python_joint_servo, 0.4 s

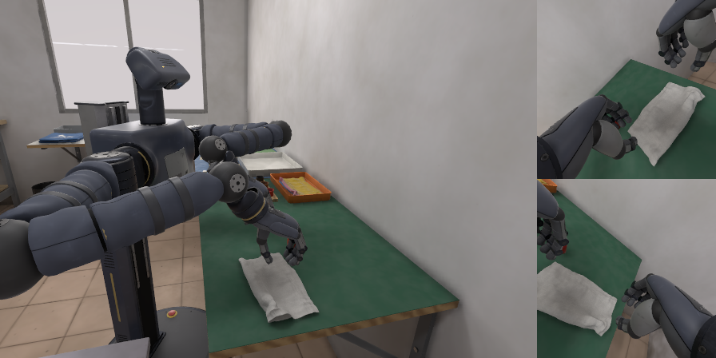R joints 92 75 -82 125 82 -60 25, 474 -240 161, 2 5 -100, 87 48 4, 26, tips 15 26 124, 21 67 125, 4 67 125, -12 68 121, -27 70 109. L joints 98 -1 -87 116 66 -111 124, 383 -85 160, 4 -3 -100, -98 -20 -4, 26, tips 15 -26 124, 21 -67 125, 4 -67 125, -13 -68 122, -28 -70 109. Torso joints 604. Base. Camera 542 -766 522, -17 93 -33, 98 19 3
right.servo_j([1.601, 1.304, -1.440, 2.180, 1.432, -1.049, 0.439])
right.gripper.move(0.026)
right.move_thumb(0.015, 0.026, 0.124)
right.move_index(0.021, 0.067, 0.125)
right.move_middle(0.004, 0.067, 0.125)
right.move_ring(-0.012, 0.068, 0.121)
right.move_little(-0.027, 0.070, 0.109)
left.servo_j([1.716, -0.021, -1.514, 2.031, 1.151, -1.945, 2.160])
left.gripper.move(0.026)
left.move_thumb(0.015, -0.026, 0.124)
left.move_index(0.021, -0.067, 0.125)
left.move_middle(0.004, -0.067, 0.125)
left.move_ring(-0.013, -0.068, 0.122)
left.move_little(-0.028, -0.070, 0.109)
torso.move(0.604)
base.move(0.000, 0.000, 0.000)

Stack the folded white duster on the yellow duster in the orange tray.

right.servo_j([1.522, 1.345, -1.486, 2.230, 1.320, -0.923, 0.460])
right.gripper.move(0.032)
right.move_thumb(0.015, 0.023, 0.124)
right.move_index(0.021, 0.070, 0.125)
right.move_middle(0.004, 0.071, 0.125)
right.move_ring(-0.012, 0.072, 0.121)
right.move_little(-0.027, 0.073, 0.109)
left.servo_j([1.768, -0.055, -1.653, 2.055, 1.173, -1.836, 2.287])
left.move_index(0.022, -0.067, 0.125)
left.move_little(-0.028, -0.071, 0.109)
